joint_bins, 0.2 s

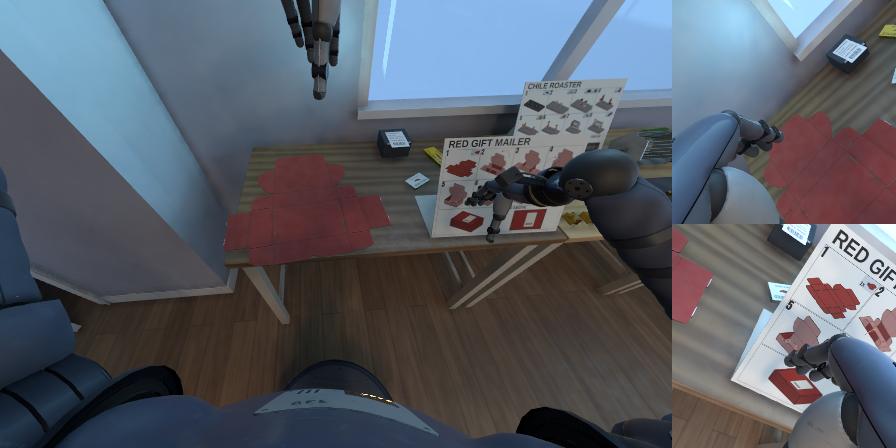R joints 35 62 -23 120 60 -86 37, 492 -304 995, -9 7 -99, 100 5 -8, 96, tips 15 -12 123, 21 106 124, 4 106 125, -13 107 122, -28 104 102. L joints 128 27 -82 99 92 -98 73, 474 52 1293, 0 0 -100, -100 0 0, 96, tips 15 12 123, 21 -106 124, 4 -106 125, -13 -107 122, -28 -104 102. Torso joints 700. Base. Head 5 52. Camera 126 6 1404, 61 5 -79, 9 -100 0

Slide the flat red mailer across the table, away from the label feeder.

143 101 99 141 101 118 143 255 128 128 128 128 128 128 128 128 128 128 128 128 128 128 128 128 128 128 128 128 128 128 255 128 128 128 128 128 128 128 128 128 128 128 128 128 128 128 128 128 128 128 128 128
